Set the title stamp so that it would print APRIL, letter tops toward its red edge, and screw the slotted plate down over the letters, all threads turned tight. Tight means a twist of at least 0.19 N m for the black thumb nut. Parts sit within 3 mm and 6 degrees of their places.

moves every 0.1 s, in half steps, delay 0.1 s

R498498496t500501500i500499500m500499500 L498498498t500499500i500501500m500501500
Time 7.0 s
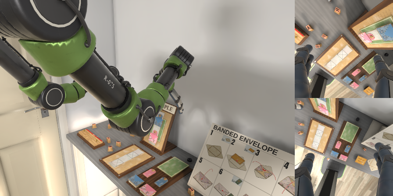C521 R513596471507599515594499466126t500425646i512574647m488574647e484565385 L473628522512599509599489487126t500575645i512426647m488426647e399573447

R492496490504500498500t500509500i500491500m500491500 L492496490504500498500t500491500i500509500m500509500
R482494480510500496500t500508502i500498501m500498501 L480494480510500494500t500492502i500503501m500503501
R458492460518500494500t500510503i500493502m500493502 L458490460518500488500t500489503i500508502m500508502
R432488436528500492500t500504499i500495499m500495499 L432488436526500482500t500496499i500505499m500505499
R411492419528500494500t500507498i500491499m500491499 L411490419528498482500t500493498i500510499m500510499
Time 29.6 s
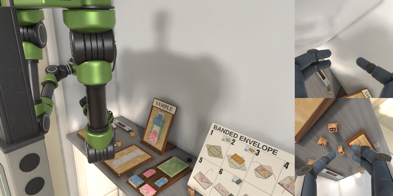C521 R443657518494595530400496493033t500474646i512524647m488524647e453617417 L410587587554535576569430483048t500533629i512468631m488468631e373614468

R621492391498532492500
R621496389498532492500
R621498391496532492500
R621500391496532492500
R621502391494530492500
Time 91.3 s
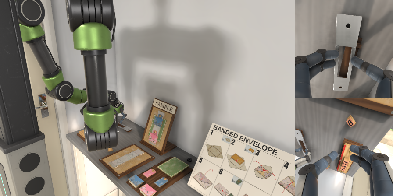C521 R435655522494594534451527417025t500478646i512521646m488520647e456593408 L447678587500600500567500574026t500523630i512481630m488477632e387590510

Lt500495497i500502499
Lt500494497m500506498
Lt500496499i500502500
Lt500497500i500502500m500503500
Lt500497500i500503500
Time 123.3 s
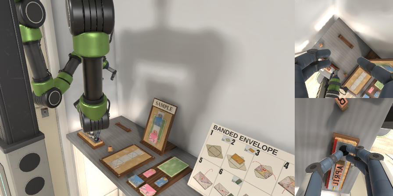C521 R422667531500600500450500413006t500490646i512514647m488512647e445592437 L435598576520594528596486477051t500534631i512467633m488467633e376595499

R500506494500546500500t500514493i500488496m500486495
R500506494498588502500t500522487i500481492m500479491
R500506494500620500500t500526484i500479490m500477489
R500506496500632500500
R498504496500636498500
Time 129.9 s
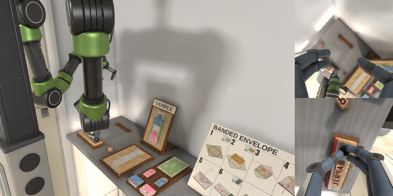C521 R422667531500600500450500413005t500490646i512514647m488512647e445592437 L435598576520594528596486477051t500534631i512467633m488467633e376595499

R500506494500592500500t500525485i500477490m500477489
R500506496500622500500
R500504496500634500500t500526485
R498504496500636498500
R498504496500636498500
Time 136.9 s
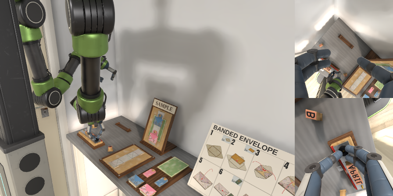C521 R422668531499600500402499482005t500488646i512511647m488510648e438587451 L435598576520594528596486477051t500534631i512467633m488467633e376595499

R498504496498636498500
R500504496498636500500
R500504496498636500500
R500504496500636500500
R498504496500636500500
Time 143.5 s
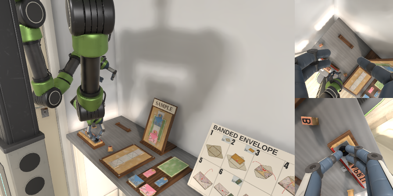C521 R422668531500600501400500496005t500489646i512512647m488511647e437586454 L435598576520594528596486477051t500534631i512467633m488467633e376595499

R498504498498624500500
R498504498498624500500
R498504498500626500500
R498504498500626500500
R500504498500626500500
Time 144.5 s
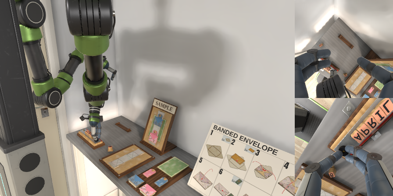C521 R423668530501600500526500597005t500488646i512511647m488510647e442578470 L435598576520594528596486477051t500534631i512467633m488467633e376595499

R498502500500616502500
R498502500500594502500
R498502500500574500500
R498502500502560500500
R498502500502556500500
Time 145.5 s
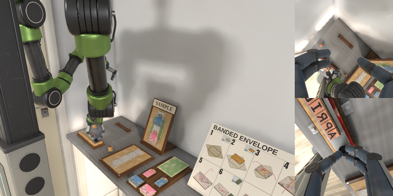C521 R422668530500600499596500529005t500489646i512512647m488510647e449587454 L435598576520594528596486477051t500534631i512467633m488467633e376595499

R498502500502520500500
R498502500502520500500
R500500498500494500500
hold
hold
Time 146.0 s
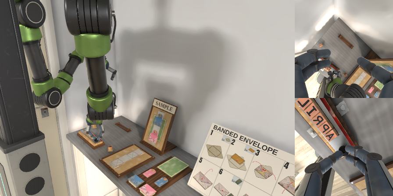C521 R422668530501600500597500525005t500489646i512512647m488510647e449588452 L435598576520594528596486477051t500534631i512467633m488467633e376595499

hold
hold
R500502498500516500500
R500504498500530500500
R500504498500540500500
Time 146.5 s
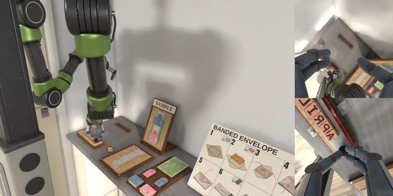C521 R422668530501600499598499519005t500489646i512512647m488510647e449588451 L435597576520594528596486477051t500534631i512467633m488467633e376595499

R500504498500540500500t500526485
R500504498500530500500t500519490i500485493m500486493
Rt500504496i500497497m500499497
Rt500493499i500506499m500508499
Rt500491501i500508500m500509500
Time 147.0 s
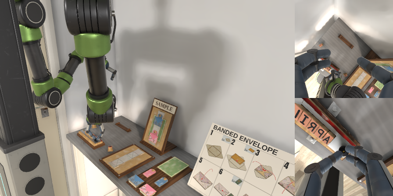C521 R422669530500600499600500500007t500488644i512512646m488512646e450590448 L435598576520594528596486477051t500534631i512467633m488467633e376595499

Rt500489502i500509501m500509501
Rt500491502i500504501m500504501
Rt500497500i500501500
R500496498i500501500m500501500
R500484498
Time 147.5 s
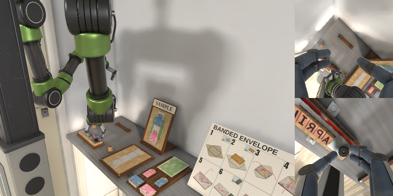C521 R422669530500600499600500500025t500478645i512519647m488520647e450590448 L435598576520594528596486477051t500534631i512467633m488467633e376595499

R504470494502498500500m500501500
R522460476506490498500i500501500m500501500
R546462454510482496500
R573474425514470494500
R595488405516462492500
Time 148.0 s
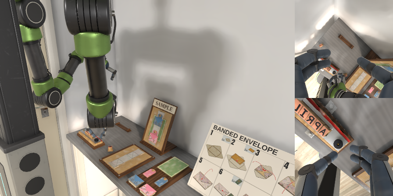C521 R429662524502600505600497509025t500478645i512521647m488521647e452593437 L435598576520594528596486477051t500534631i512467633m488467633e376595499

R609498391518456488500
R615502385518452484500
R617504385516452480500
R617504385512452478500
R615504385508452476500
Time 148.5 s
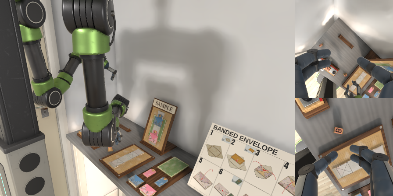C521 R454662500509598520589483542026t500478645i512521647m488521647e453595411 L435598576520594528596486477051t500534631i512467633m488467633e376595499

R615504383504452474500
R615504383500454472500
R617504385496454472500
R617504385492454474500
R617504385488454476500
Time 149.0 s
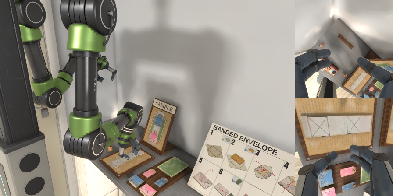C521 R481663476518595526565468569026t500478645i512521647m488521647e444593396 L435598576520594528596486477051t500534631i512467633m488467633e376595499

R617504385484456478500
R617504387480456480500
R619502387476456482500
R619502385474454484500
R619502385472454486500
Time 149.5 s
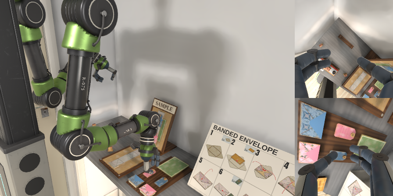C521 R507663451522595521533472590026t500478645i512521647m488521647e435592400 L435598576520594528596486477051t500534631i512467633m488467633e376595499

R619502385472452488500
R619502387472452490500
R619502385472452492500
R619502385474452496500
R619500385474452498500
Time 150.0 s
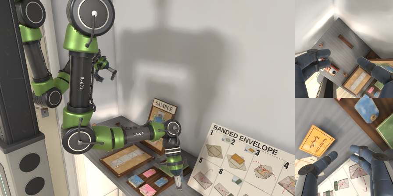C521 R533664427521597511496489599026t500478645i512521647m488521647e439594411 L435598576520594528596486477051t500534631i512467633m488467633e376595499

R621500385476452500500
R621500385476450504500
R621502385480450508500
R621502385482448510500
R621502385486450512500
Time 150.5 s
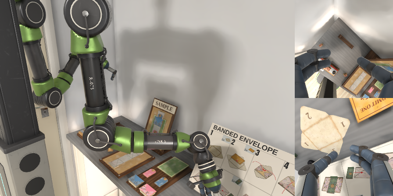C521 R559665402514599504460502592026t500478645i512521647m488521647e459595416 L435598576520594528596486477051t500534631i512467633m488467633e376595499

R619502387488450516500
R609502395490454516500
R595502409494458514500
R568510436496470510500
R540516462
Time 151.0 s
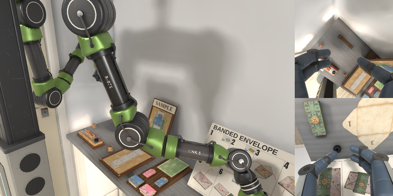C521 R581666381501600500432500573026t500478645i512521647m488521647e486589410 L435597576520594528596486477051t500534631i512467633m488467633e376595499

R514514484498492502500
hold
hold
hold
hold
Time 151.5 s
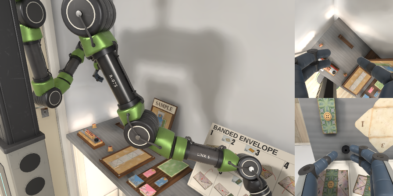C521 R583668379500600500430500571026t500478645i512521647m488521647e490588408 L435598576520594528596486477051t500534631i512467633m488467633e376595499

hold
hold
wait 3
R500506508
R502518512i500499500m500499500
R504530516t500504499i500497499m500497499
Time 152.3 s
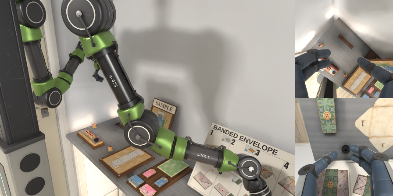C521 R584670380500600500430500571026t500478645i512521647m488521647e490588409 L435597576520594528596486477051t500534631i512467633m488467633e376595499

R502536514t500503500i500497500m500497500
R500534510t500502499i500498499
R498528504t500500501i500499500
R498516500t500502500i500498500m500498500
Rt500500501i500500501m500499500
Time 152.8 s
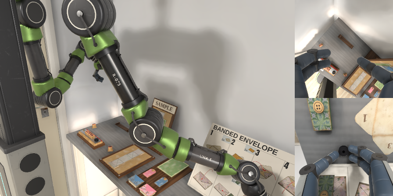C521 R584677382500600500430500571020t500481645i512518646m488518647e494586409 L435597576520594528596486477051t500534631i512467633m488467633e376595499

Rm500501500
R498498500t500503500i500496500m500496500
Rt500505500i500494500m500495500
Rt500505500
Rt500501499i500498499m500499499
Rt500504498i500496498m500497499
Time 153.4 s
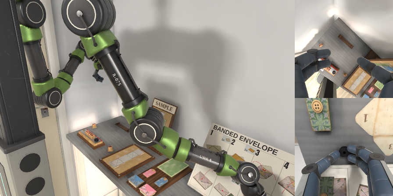C521 R584677382500600500430500571015t500483646i512516648m488515647e494586409 L435597576520594528596486477051t500534631i512467633m488467633e376595499

Rt500506497i500495497m500497498
Ri500495498
Rm500497499
Rt500503499
Rt500502500
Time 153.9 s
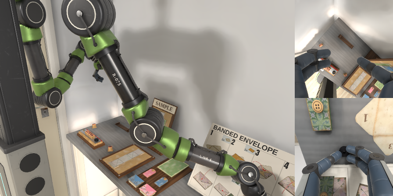C521 R584677382500600499430500571009t500487644i512513646m488512646e494586409 L435597576520594528596486477051t500534631i512467633m488467633e376595499

Rt500503499m500498499
Rt500504499i500496499m500497499
R498498500i500495499m500496499 L498498500
R498486500t500504499 L496488502502500498500
R494472504502504498500 L496474508504500496500
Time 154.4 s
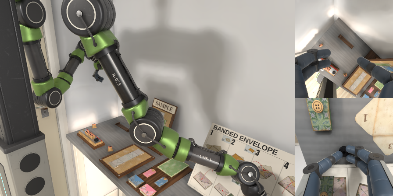C521 R584676382500600499430500571007t500488644i512512646m488511645e494586409 L435597576520594528596486477051t500534631i512467633m488467633e376595499

R474462524502514496500i500496498 L492448516508498494500
R446460550502528496500 L488424526512498490500
R421464579502542494500 L484398536520498484500
R405470597504554494500 L484382544526498476500
R393476607506558494500 L482374546534498470500
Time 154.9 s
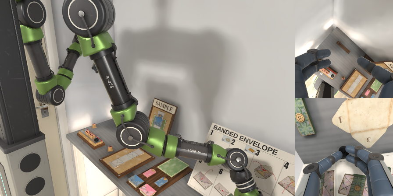C521 R573669394504600501447501585006t500488644i512512646m488511646e478592414 L434580583528588539595480476051t500534631i512467633m488467633e378594507

R389480611510558494500 L482374546540498464500
R385482611512556494500 L484384542544498462500
R385484611514552496500 L486402534542498462500
R385486611518548498500 L488428526534498470500
R385488611520542500500 L492452518526498478500
